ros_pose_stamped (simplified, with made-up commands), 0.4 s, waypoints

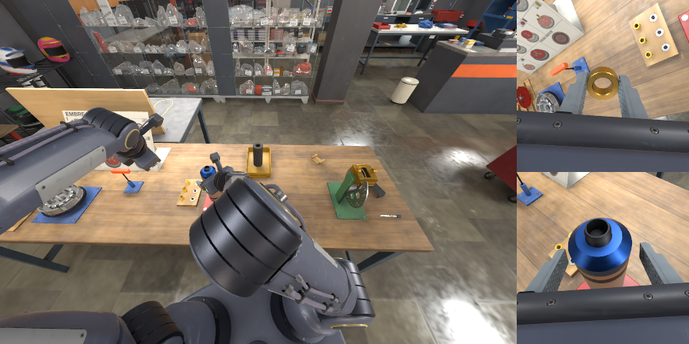R 510 77 979, 71 44 -55, 52 -85 0, 86. L 507 243 1116, 54 18 -82, -60 -60 -53, 36. Base. Head -12 49. Camera 49 -15 1498, 64 -14 -75, -21 -98 0
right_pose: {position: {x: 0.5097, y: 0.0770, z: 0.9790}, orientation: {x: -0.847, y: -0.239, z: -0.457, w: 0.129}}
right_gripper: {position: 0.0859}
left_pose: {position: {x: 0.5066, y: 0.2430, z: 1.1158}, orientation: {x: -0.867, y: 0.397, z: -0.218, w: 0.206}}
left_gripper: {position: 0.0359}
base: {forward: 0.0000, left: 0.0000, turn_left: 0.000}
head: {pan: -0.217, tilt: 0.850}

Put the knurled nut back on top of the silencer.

right_pose: {position: {x: 0.4283, y: -0.0242, z: 1.0322}, orientation: {x: -0.857, y: -0.213, z: -0.455, w: 0.113}}
left_pose: {position: {x: 0.5086, y: 0.1242, z: 1.0956}, orientation: {x: -0.932, y: 0.353, z: -0.065, w: 0.058}}
left_gripper: {position: 0.0263}
head: {pan: -0.215, tilt: 0.849}
